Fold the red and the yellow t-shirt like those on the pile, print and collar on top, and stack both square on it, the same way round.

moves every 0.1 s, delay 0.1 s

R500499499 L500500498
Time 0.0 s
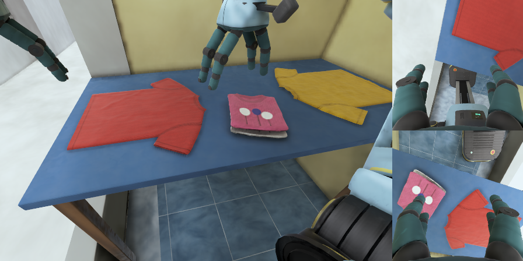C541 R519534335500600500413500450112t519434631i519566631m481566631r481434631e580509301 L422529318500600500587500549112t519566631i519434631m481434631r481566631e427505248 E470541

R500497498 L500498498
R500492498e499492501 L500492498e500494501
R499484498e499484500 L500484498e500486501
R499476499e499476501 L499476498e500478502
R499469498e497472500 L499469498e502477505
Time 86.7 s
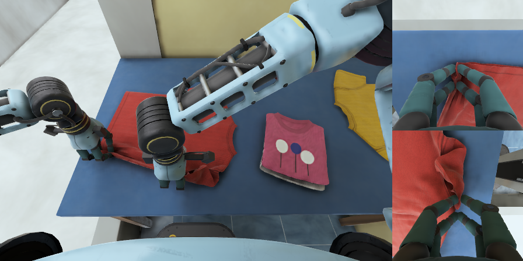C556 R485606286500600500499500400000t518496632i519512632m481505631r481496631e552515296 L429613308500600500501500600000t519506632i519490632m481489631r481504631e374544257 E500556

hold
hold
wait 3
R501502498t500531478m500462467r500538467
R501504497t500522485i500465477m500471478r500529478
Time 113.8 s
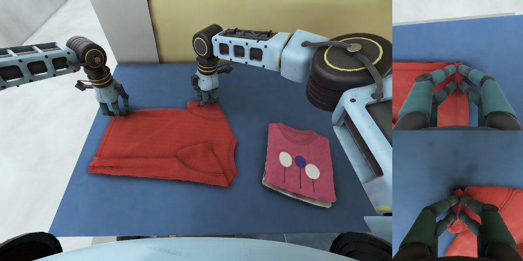C556 R507614361500600501541500409000t518494632i519511632m481508631r481491631e557542305 L431614348500600501508500600001t519507632i519490631m481491631r481510631e392539285 E500556

Rm500493499r500507499 L501502498t500492496i500509496m500508496r500490496
Rt500504498i500495498m500496498r500504498 Lt500480489i500525485m500524485r500474485
Rt500514493i500480490m500481489r500520489 Lt500471482i500536473m500535473r500461473
Rt500524486i500466478m500467477r500534477 Lt500470480i500539470m500538470r500459469
Rt500530480i500458467m500459466r500542466 Lr500460469
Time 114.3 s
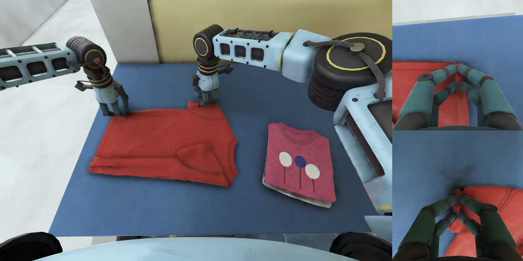C556 R508614361500600500540500409000t518494631i519508632m481506632r481491632e558542305 L431614347500600500507500600000t519507631i519491631m481493631r481509631e391539285 E500556

Lm500538469
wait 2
R501495498500501500500 L500500498
R500488496500502500500 L500497498
R500481494500503500500 L500495497
R500476492500504500500 L501493496
R501474490500505500500 L501491495501501500500
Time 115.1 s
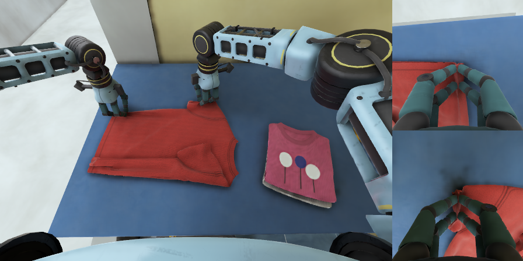C556 R507611360500600500539500408000t518494631i519508632m481506632r481491632e559540304 L431613347500600500507500600000t519507631i519491631m481493631r481509631e391539284 E500556

R500473488500506500500 L501491495502501500500
R500473486501507500500e508481496 L501491495
R500473483501508500500 L501491494503500500500
R500475480501509500500 L500491493503500500500
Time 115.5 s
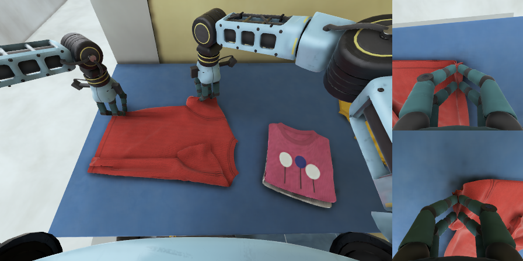C556 R507603356500600501533501406000t518494631i519508632m481506632r481491632e562535303 L431611346500600502508498600000t519507631i519491631m481493631r481509631e390538282 E500556

R500477478501510500500 L500492491504500500500
R499478473501512501500 L500492489504500500500
R498479468502513501500 L500493487506500500500
R498480461503515501500e517477489 L499492485508500500500
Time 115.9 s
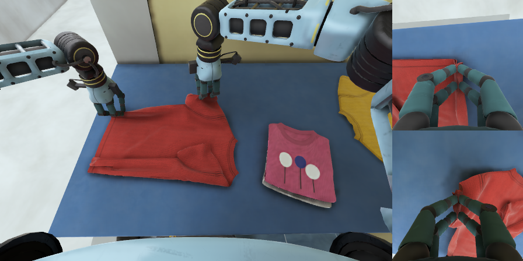C556 R507595350500600503522502403000t518494631i519508632m481506632r481491632e566528301 L431608343500600506508494599000t519507631i519491631m481493631r481509631e387537279 E500556

R498482456504517501500e516475487 L499493483509500500500
R498486454505518501500e514476486 L499494482510500500500
R497491454505518501500e512479487 L500496483510500500500
R497497457505518502500e509482488 L500498484511500500500
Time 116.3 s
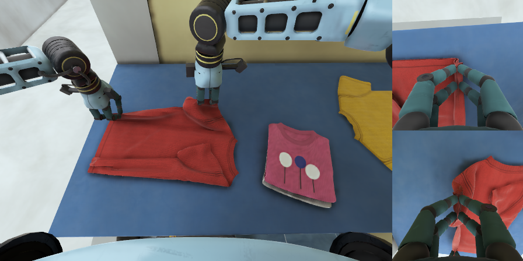C556 R506589337500600508504508400000t518494631i519508632m481506632r481491632e572520297 L430606339500599516508484598000t519507631i519491631m481493631r481510631e382538272 E500556

R498503460505519503500e506485490 L500500485511500500500
R498510462506519503500e503487491 L500502485512500500500
R498515464506519503500e499489493 L500503485512500500500
R498518467506517503500e495490495 L500504486512500500500
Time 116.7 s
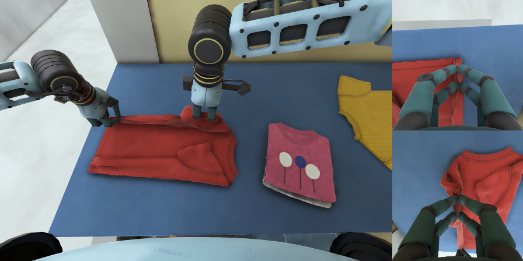C556 R504589324500599515483514403000t518494631i519508632m481506632r481491632e575514293 L430606334500596528508472596000t519507631i519491631m481493631r481510631e377540265 E500556

R498520471505515503500 L500504488511500500500
R499519476505513503500 L500505490509500500500
R499518480505511503500 L501505491508500500500
R500517483504509502500 L501504493507500500500
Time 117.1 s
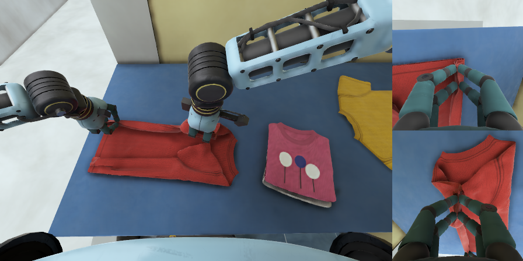C556 R503595314500598522465520409000t518494631i519508632m481506632r481491632e573511292 L430607331500592540508460591000t519507631i519491631m481493631r481510631e374544257 E500556

R500516485504508502500 L500504493507500500500
R500515487503507502500 L500504494506500500500
R500514489503506502500 L501504494505500500500
R501513491503505502500 L501503495504500500500
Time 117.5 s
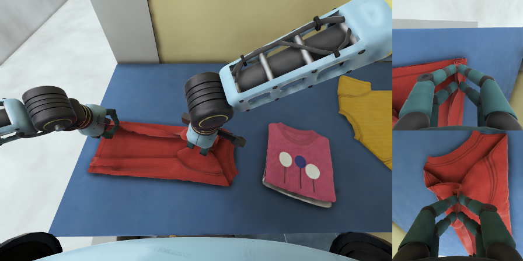C556 R503601309500596526455524414000t518494631i519508632m481506632r481491632e570510292 L430609329500588547508453588000t519507631i519491631m481493631r481510631e373546253 E500556

R501513493e490499501 L501503496504500500500
R501512495502503501500e490499501 L500503497
R501510496502502501500e491500501 L500503498503500500500
R500507497e494501502
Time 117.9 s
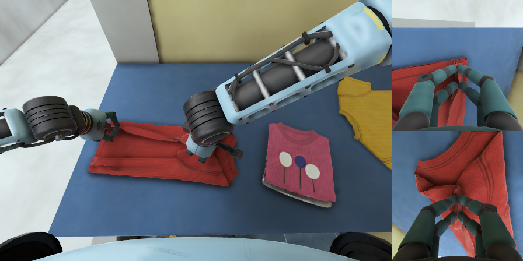C556 R503605307500596529451525417000t518494631i519508632m481506632r481491632e567510293 L430610328500586551508449586000t519507631i519491631m481493630r481510631e372548251 E500556

Re497502502 L501501498
R501501499
hold
hold
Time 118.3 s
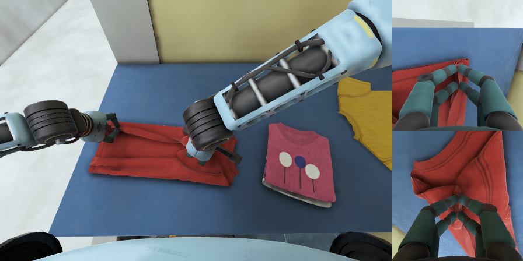C556 R503607307500595530450526417000t518494631i519508632m481506632r481491632e565510293 L429611327500585553508448585000t519507631i519491631m481493630r481510631e372548250 E500556

R501500497501501500500
R501502494502501500500
R502503491502502500500 L500499498501500500500
R502503490502502500500 L500499497
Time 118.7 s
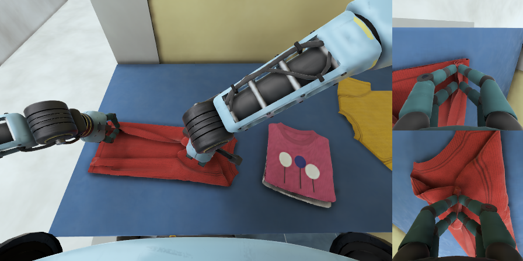C556 R503608306500595531450527418000t518494631i519508632m481506632r481491632e565510293 L429611327500585553508448585000t519507631i519491631m481493630r481510631e372548250 E500556

R502504489502502501500 L501500496
R502504488502502501500 L501500496502500500500
R502504489502502501500
R502503491502501500500 L500499497
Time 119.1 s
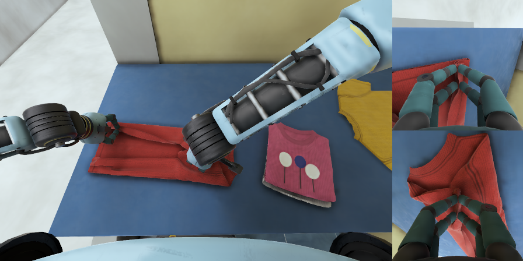C556 R503609302500594533447528420000t518494631i519508632m481506632r481491632e563510293 L429611327500584554508446584000t519507631i519491631m481493630r481510631e372549249 E500556

hold
R501501496
hold
hold
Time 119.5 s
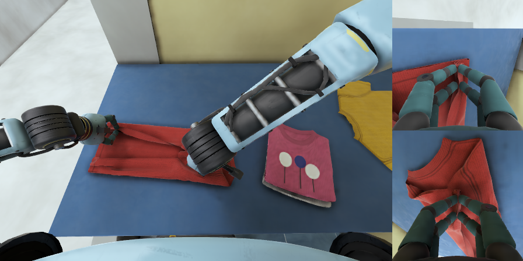C556 R504610301500594535447530421000t518494631i519508632m481506632r481491632e562510293 L429611326500584554508446584000t519507631i519491631m481493630r481510631e372549248 E500556

R501499499
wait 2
Rt501528481i500460468m500460467r500540467 Lm500537470
Rt501520487i500469479m500470478r500531478 Lt500479487i500529481m500528481r500469480
Rt500501496i500492493m500493493r500509493 Lt500498496i500508495m500506495r500491494
R501500498t500488500i500510499m500511499r500491499 L501499499500500501500t500512499i500491500m500489500r500508499
R501499498t500486501i500513500m500514500r500488500 L501499498t500514500i500487501m500486501r500511500
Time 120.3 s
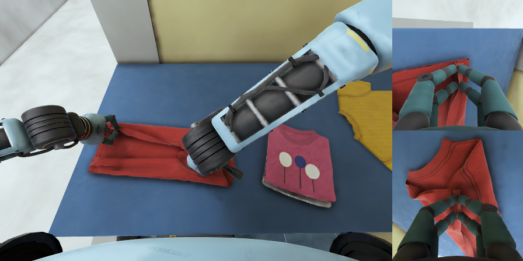C556 R504609301500594535447530421000t518492630i519508630m481507631r481491631e562510293 L429611326500584554508446584000t519509630i519492630m481493630r481510631e372549248 E500556

R501499497499500501500t500485502i500515502m500516501r500486501 L502498498t500513501i500485502m500485502r500513501
R501498497t500494501i500508501m500508501r500492501 L501498497499500500500t500505501i500493501m500492501r500507501
R501498497t500499500i500502500m500502500r500498500 L501497497m500498500r500502500
R500497496498500500500 L501496496498500500500t500499500
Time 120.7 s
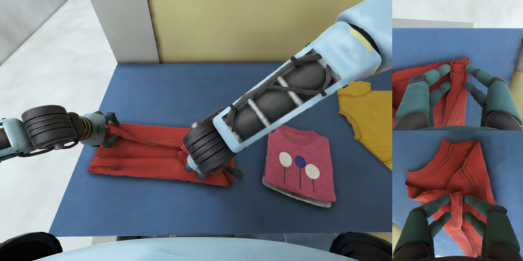C556 R504609300500594534447529420026t518478631i519521631m481521631r481479631e562510293 L429611326500584554508446584026t519521631i519479631m481479631r481521631e372549248 E500556

R500495496497500500500t500501500i500499500 L501495495498500500500t500499500
R500491494495499499500 L501492493495499500500
R500486493494497499500 L501488490493498499500
R500482493493495499500 L501485488490497499500
